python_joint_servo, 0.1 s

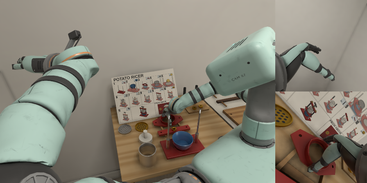R joints 79 52 -93 94 61 -75 121, 573 -208 28, 2 -1 -100, 94 -34 2, 81, tips 13 -11 102, 18 93 102, 3 91 104. L joints 20 138 13 116 86 -72 172, 486 365 576, 92 -13 -36, -21 -96 -20, 81, tips 13 10 103, 18 -89 104, 3 -89 105. Torso joints 259. Base. Camera -83 376 745, 75 -44 -50, -54 -84 -7
right.servo_j([1.374, 0.904, -1.617, 1.637, 1.072, -1.311, 2.106])
right.gripper.move(0.081)
right.move_thumb(0.013, -0.011, 0.102)
right.move_index(0.018, 0.093, 0.102)
right.move_middle(0.003, 0.091, 0.104)
left.servo_j([0.345, 2.412, 0.228, 2.026, 1.495, -1.258, 3.002])
left.gripper.move(0.081)
left.move_thumb(0.013, 0.010, 0.103)
left.move_index(0.018, -0.089, 0.104)
left.move_middle(0.003, -0.089, 0.105)
torso.move(0.259)
base.move(0.000, 0.000, 0.000)

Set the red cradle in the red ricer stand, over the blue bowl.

right.servo_j([1.375, 0.906, -1.616, 1.640, 1.075, -1.315, 2.107])
right.gripper.move(0.076)
right.move_thumb(0.013, 0.004, 0.105)
right.move_index(0.017, 0.080, 0.106)
right.move_middle(0.003, 0.085, 0.105)
